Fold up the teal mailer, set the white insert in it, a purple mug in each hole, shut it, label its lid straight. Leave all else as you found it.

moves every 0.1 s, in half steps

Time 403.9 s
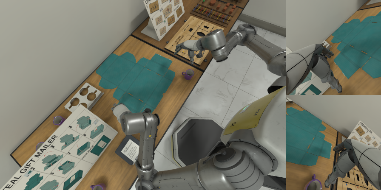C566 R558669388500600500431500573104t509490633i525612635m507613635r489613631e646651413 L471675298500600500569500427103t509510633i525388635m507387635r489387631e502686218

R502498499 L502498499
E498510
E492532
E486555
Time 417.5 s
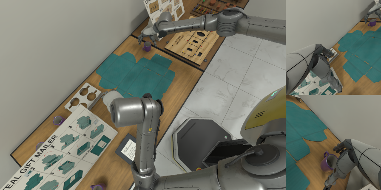C566 R502692440500600500404500529104t509490633i525613635m507612635r489613632e601615395 L471637298500600500569500427103t509510633i525388635m507387635r489387631e502648218

hold
hold
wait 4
R506486497
R506468497
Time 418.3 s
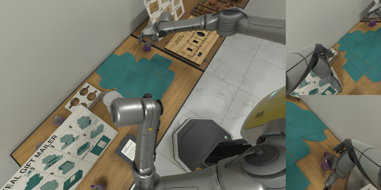C566 R502691440500600500404500529104t509490633i525613635m507612635r489613632e602615396 L471637298500600500569500427103t509510633i525388635m507387635r489387631e502648218

R507450493499504501500
R512440486499508501500e532468533
R522446476500516500500e543472536
R533462459500524500500
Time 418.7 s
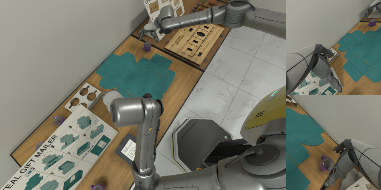C566 R504680437500600501406500535104t509490633i525613635m507612635r489613632e611609404 L471637298500600500569500427103t509510633i525388635m507387635r489387631e502648218

R539476454497528500500
R535482458497528500500
R522488471499520499500
R512494486 L501498499
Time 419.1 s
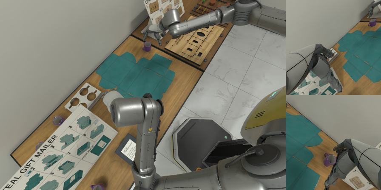C566 R510675429500600500415499553104t509490633i525613635m507612635r489613632e620610408 L471637298500600500569500427103t509510633i525388635m507387635r489387631e502648218

R504498496500502500500
hold
hold
hold
hold
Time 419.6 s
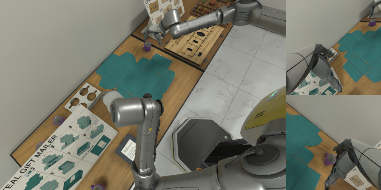C566 R510675429500600500415499553104t509490633i525613635m507612635r489613632e621610408 L471637298500600500569500427103t509510633i525388635m507387635r489387631e502648218

B499500501
B492497506
B480491515
B467485525
